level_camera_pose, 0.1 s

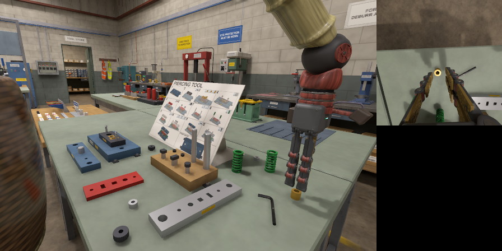R 276 235 409, 0 100 0, -76 0 -66, 36. Base. Camera 1178, 1 26 96, 100 -2 0
R569559352500600500424500434036 B500500500

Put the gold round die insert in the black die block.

R569560352501600500424501434036
